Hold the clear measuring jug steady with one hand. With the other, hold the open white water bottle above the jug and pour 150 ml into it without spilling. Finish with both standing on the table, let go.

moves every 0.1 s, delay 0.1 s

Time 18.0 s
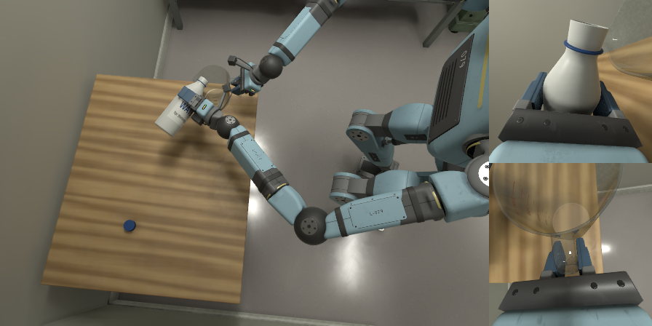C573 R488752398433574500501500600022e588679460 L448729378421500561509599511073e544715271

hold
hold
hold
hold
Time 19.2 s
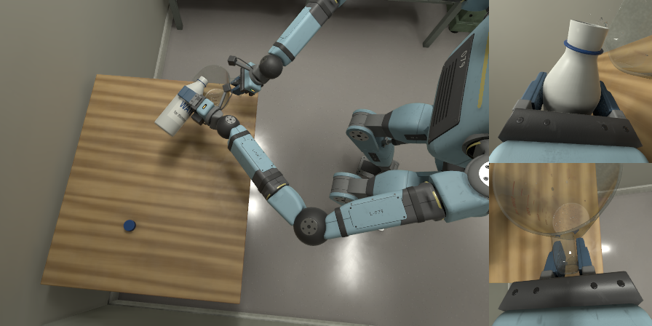C573 R488752398433574500501500600022e588679460 L448729378421500561507599509073e544714271

L500498500498500501500
hold
L500498500499500501500
L500498500499500501500
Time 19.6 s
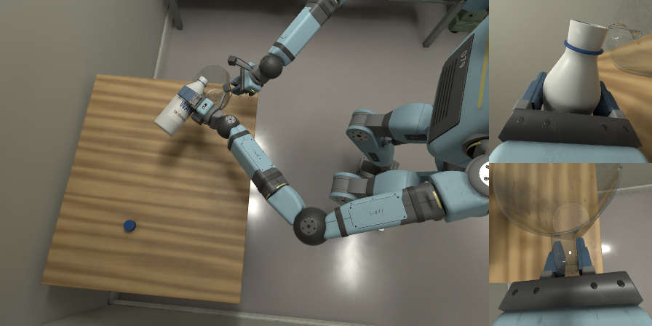C573 R488752398433574500501500600022e588679460 L448729378421500561506599508073e544713271

hold
hold
hold
hold
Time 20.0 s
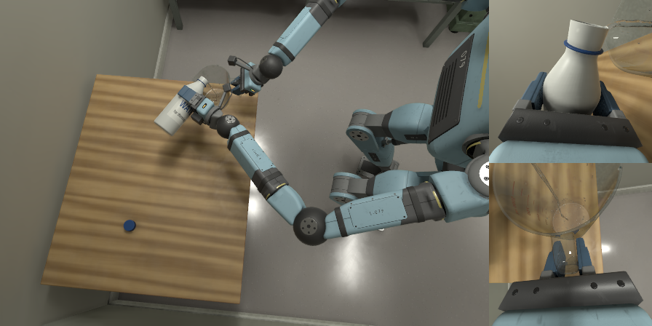C573 R488752398433574500501500600022e588679460 L448729378421500561506600507073e544713270

hold
hold
L501499500499500501500
hold
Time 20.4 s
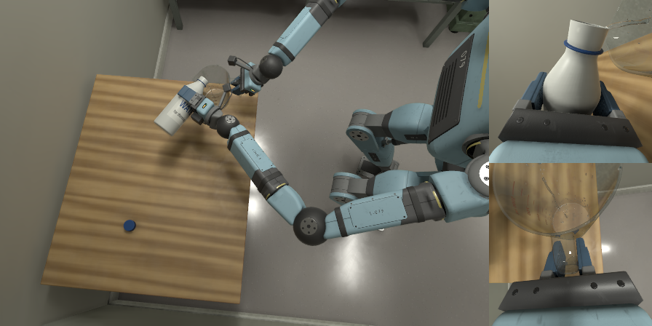C573 R488752398433574500501500600022e588679460 L448729378421500561506600507073e544713270

L500498500499500501500
hold
L500498500499500501500
hold
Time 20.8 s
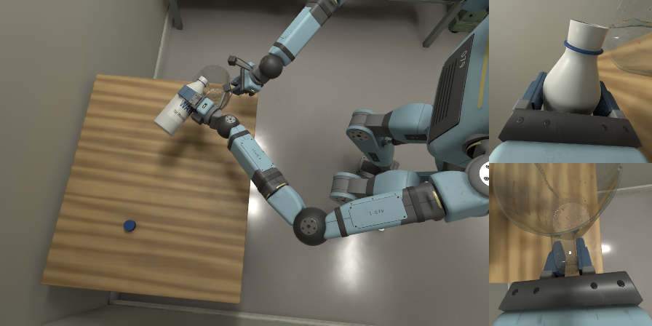C573 R488752398433574500501500600022e588679460 L448728378421500561506600507073e544713270

hold
hold
hold
hold
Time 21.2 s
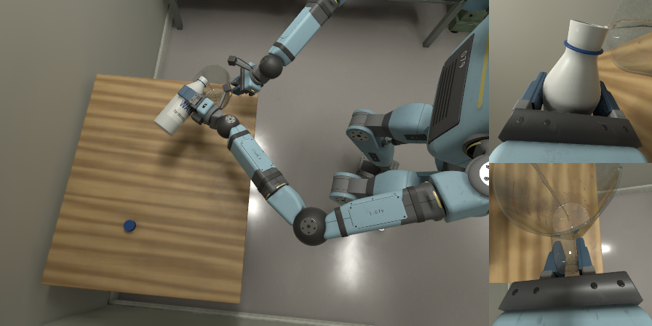C573 R488752398433574500501500600022e588679460 L448728378421500561505600506073e544713270

hold
L501499500499500501500
hold
L500498500499500501500
